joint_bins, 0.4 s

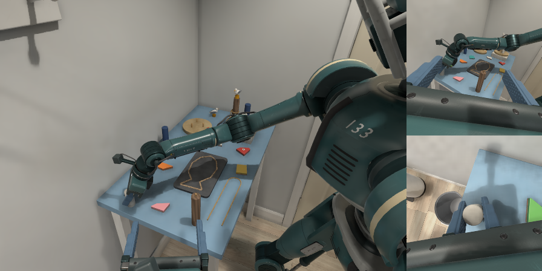R joints 55 8 -54 54 -147 63 23, 665 -77 34, 48 11 -87, 23 -97 1, 27. L joints 14 35 1 105 -65 74 -64, 448 176 263, 20 -98 -7, -98 -20 -5, 110. Torso joints 403. Base. Camera 351 457 673, 9 -82 -56, -99 -12 2

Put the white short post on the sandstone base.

132 138 131 151 129 148 139 1 128 128 128 128 128 128 128 255 128 128 128 128
